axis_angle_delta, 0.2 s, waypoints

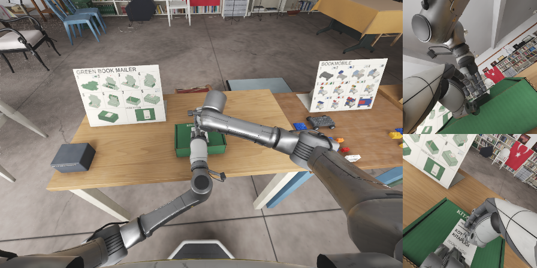R 654 8 90, -15 11 -98, 97 21 -13, 10, tips 16 37 134, 25 64 136, 6 62 134, -11 64 131. L 575 1 98, 81 7 -59, -59 -5 -81, 22, tips 15 -30 133, 25 -68 136, 6 -68 135, -12 -68 132. Base. Head 0 50. Camera 130 -2 677, 64 0 -77, -1 -100 0

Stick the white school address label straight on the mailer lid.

right position: -0.1 0.0 -0.7; rotation: 0.32 0.94 0.07 0.7; gripper: 1.7; thumb: 0.0 0.0 0.0; index: 0.0 0.2 0.0; middle: 0.0 1.2 0.5; ring: 0.0 0.4 0.2
left position: 0.2 0.0 0.3; rotation: -0.09 1.00 0.00 4.9; gripper: 2.5; thumb: -0.1 0.4 0.1; index: 0.0 0.0 0.0; middle: 0.0 0.0 0.0; ring: 0.0 0.0 0.0
head: -0.1 0.0
